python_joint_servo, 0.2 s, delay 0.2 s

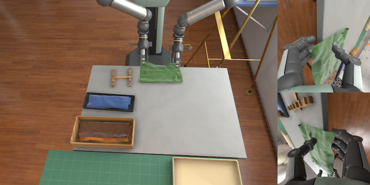R joints 108 8 -122 123 -71 -39 25, 520 -39 804, 66 3 -75, -75 0 -66, 36, tips 0 -27 145, 23 26 146, 0 26 147, -23 26 147. L joints 102 44 -124 131 -53 -54 -15, 536 185 791, 71 -2 -71, 71 -2 71, 42, tips 0 31 145, 23 -30 147, 0 -29 146, -23 -30 147. Torso joints 604. Base. Camera 1456 16 1870, -54 -6 -84, -5 100 -4
right.servo_j([1.887, 0.133, -2.126, 2.149, -1.247, -0.682, 0.445])
right.gripper.move(0.036)
right.move_thumb(0.000, -0.027, 0.145)
right.move_index(0.023, 0.026, 0.146)
right.move_middle(0.000, 0.026, 0.147)
right.move_ring(-0.023, 0.026, 0.147)
left.servo_j([1.774, 0.763, -2.164, 2.291, -0.932, -0.949, -0.269])
left.gripper.move(0.042)
left.move_thumb(0.000, 0.031, 0.145)
left.move_index(0.023, -0.030, 0.147)
left.move_middle(0.000, -0.029, 0.146)
left.move_ring(-0.023, -0.030, 0.147)
torso.move(0.604)
base.move(0.000, 0.000, 0.000)

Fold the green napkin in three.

right.servo_j([1.885, 0.126, -2.126, 2.158, -1.259, -0.685, 0.465])
right.gripper.move(0.027)
right.move_thumb(0.000, -0.023, 0.144)
right.move_index(0.023, 0.024, 0.146)
right.move_middle(0.000, 0.023, 0.146)
right.move_ring(-0.023, 0.023, 0.146)
left.servo_j([1.798, 0.761, -2.147, 2.306, -0.990, -0.899, -0.218])
left.gripper.move(0.033)
left.move_thumb(0.000, 0.026, 0.145)
left.move_index(0.023, -0.024, 0.147)
left.move_middle(0.000, -0.024, 0.146)
left.move_ring(-0.023, -0.024, 0.147)
